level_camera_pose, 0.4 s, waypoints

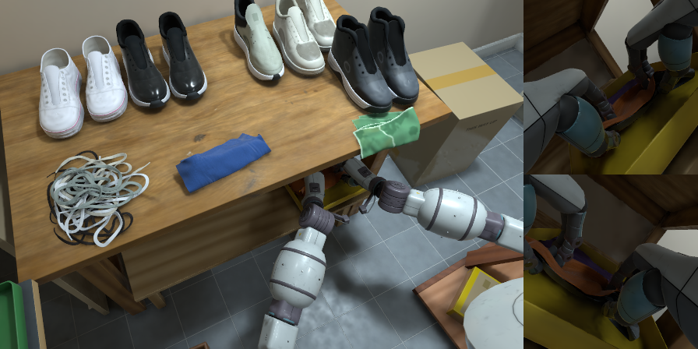R 314 1105 744, -23 87 43, -42 -49 77, 12, tips 22 48 153, 30 82 154, 6 77 155. L 198 1102 689, -1 88 47, 1 47 -88, 13, tips 21 -41 153, 30 -74 154, 6 -75 153. Base. Camera 1495, 1 83 56, 100 -1 0
R578776436477587543458451577012t500500500i500500500m500500500 L549776422499588547501547412013t500500500i500500500m500500500 B500500500

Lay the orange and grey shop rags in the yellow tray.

R579776435479590539457456579048t500472499i500506500m500512500 L549775421500591542501542409047t500520500i500485500m500486501 B501501500
